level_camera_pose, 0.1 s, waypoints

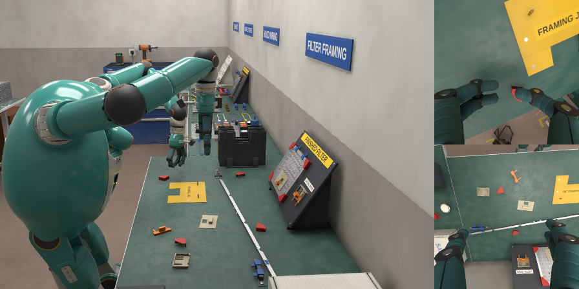R -32 354 1141, 0 100 0, -6 0 100, 126, tips 0 -75 146, 12 74 147, -12 74 147. L -181 625 1649, -7 99 -13, -37 -14 -92, 24, tips 0 21 129, 12 -20 130, -12 -20 130. Base. Camera 676, 0 30 95, 100 0 0
R492589535500600500494500600126t500500500i500500500m500500500 L455656662493599487463486408024t500500500i500500500m500500500 B500500500

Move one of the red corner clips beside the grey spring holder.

L453656661488599492420485441024t500501500i500499500m500499500
